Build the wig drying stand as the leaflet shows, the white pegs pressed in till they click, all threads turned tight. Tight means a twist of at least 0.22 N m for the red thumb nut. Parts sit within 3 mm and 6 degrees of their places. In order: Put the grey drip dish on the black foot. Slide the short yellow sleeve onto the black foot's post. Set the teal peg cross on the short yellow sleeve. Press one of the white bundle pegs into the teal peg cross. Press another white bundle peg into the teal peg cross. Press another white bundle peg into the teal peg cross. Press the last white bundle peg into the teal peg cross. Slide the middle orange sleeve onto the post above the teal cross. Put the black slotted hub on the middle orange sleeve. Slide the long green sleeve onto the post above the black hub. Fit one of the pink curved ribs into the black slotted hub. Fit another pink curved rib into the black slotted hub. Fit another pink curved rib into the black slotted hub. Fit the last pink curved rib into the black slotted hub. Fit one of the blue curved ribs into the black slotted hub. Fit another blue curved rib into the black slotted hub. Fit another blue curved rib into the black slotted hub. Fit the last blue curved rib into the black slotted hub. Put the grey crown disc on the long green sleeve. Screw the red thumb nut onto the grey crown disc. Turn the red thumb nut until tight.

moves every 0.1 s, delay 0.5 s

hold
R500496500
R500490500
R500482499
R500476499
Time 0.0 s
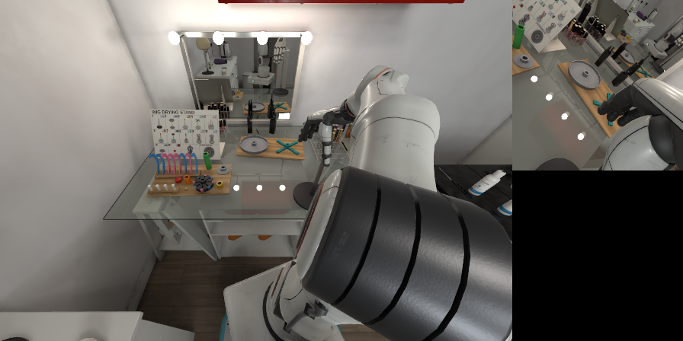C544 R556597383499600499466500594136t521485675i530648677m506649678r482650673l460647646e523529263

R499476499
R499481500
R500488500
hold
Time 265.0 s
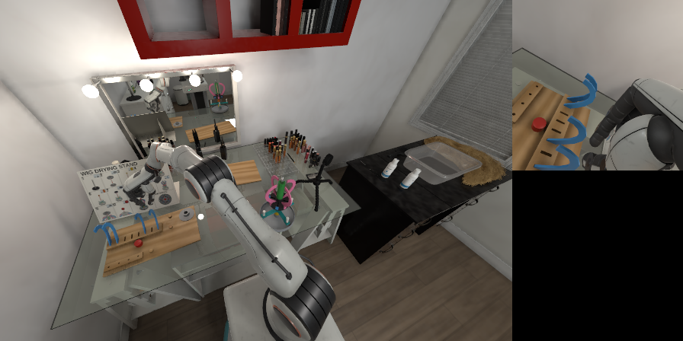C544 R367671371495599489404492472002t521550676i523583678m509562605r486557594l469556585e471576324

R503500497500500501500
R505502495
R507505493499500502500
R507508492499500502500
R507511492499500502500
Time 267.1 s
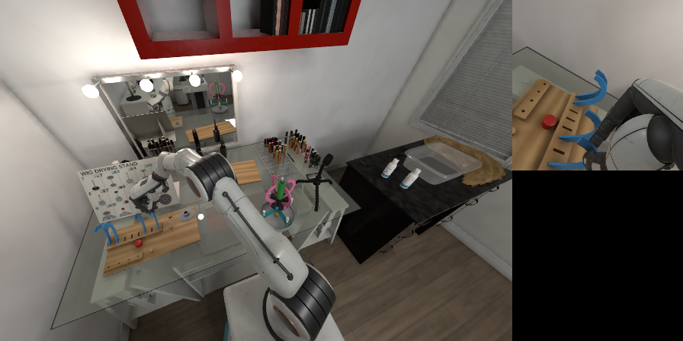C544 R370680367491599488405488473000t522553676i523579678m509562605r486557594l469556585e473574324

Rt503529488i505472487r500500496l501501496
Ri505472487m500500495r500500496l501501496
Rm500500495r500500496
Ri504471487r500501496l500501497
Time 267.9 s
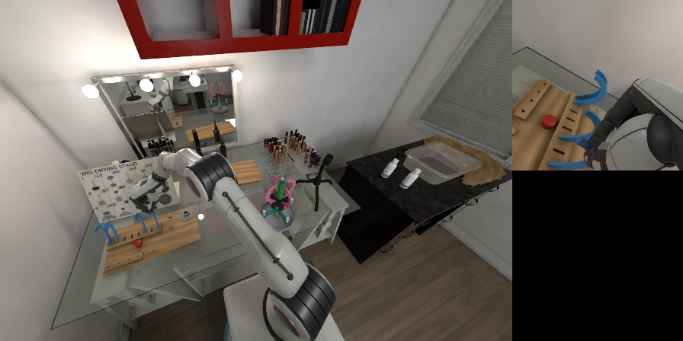C544 R370680367491599488405488473000t522556676i525576678m509562598r486557587l470557579e473574324

R501495500
R501492500
R501489500t504528489m500501498r500502498l500501499
R501483500
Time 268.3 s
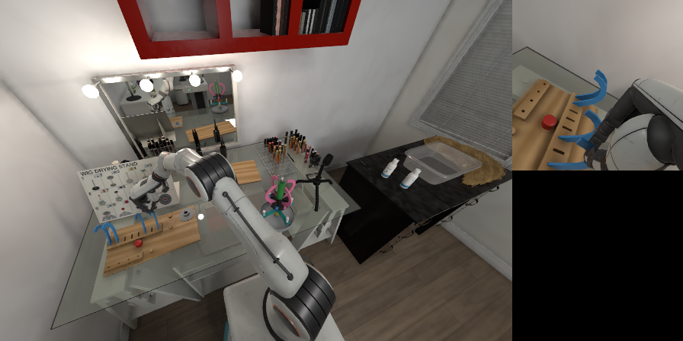C544 R370680367491599488405488473000t522556676i524576678m509562593r486558583l470558575e473574324

R502478500
R502476500
R501478500
R501483500
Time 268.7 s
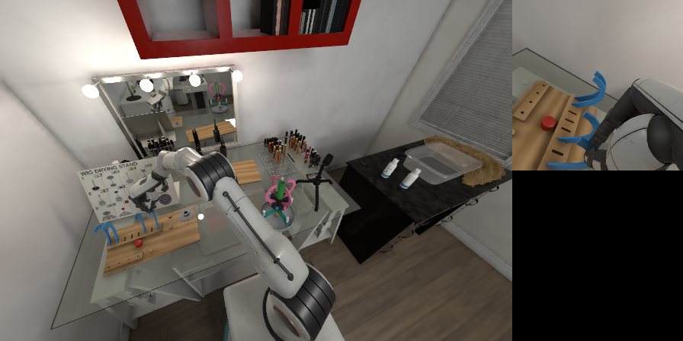C544 R370677367491599488405487473000t522556676i524576678m509563590r486559581l469559573e473573323

R501488499
R501493499
hold
hold
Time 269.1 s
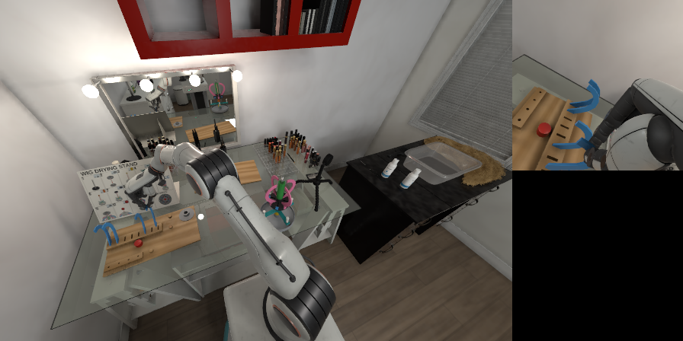C544 R370668367490599488405487473000t522556676i524576678m509564589r486560580l469560572e475569322

hold
hold
R505492500500504500500
R509483500500509500500
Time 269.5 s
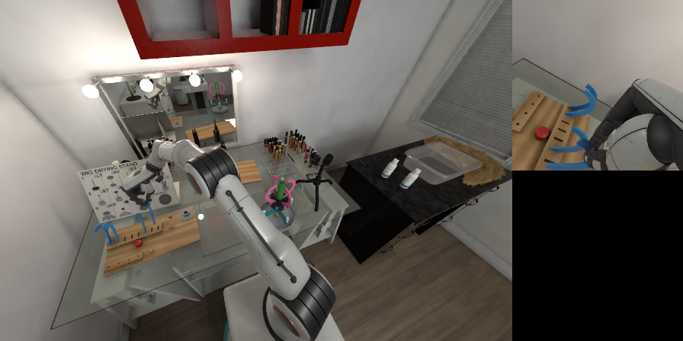C544 R370665367491599488405488473000t522556676i524576678m509564589r486560580l469560572e475568321

R516468500500515500500
R522458500500521500500
R525450501501525500500
R526448501501527500500
R525449501501527500500
R522454501501524499500
